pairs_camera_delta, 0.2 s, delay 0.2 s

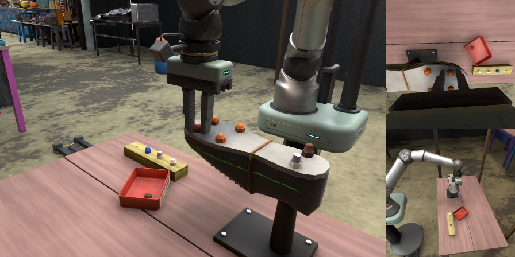R 8 -8 560, -2 92 40, -79 -25 56, 26. Base. Camera 430, 2 -92 -40

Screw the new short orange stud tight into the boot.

position x=+0 y=+0 z=+0 rotation rx=+0.1 ry=-5.9 rz=-2.6 grip=+1 | base forward=+0 left=+0 turn_left=+0.0
